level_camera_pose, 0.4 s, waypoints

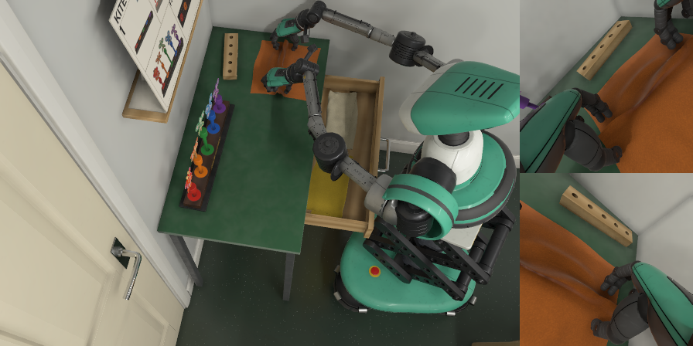R 62 1516 1287, 2 100 3, -97 1 25, 46, tips 15 17 124, 23 77 125, 6 77 125, -10 40 66, -22 39 60. L 33 1514 1097, 0 100 4, 91 1 -42, 46, tips 15 -16 124, 23 -77 126, 6 -77 125, -10 -40 66, -21 -39 60. Base. Camera 2293, -2 89 45, 100 2 0
R516879572502600503403501525046t500500500i500500500m500500500r500500500l500500500 L508878524500600504591501458046t500500500i500500500m500500500r500500500l500500500 B500500500

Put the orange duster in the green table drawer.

R516880572501600503403500524046i500499500m500499500l500500499 L508879524501600503591501458046l501500500
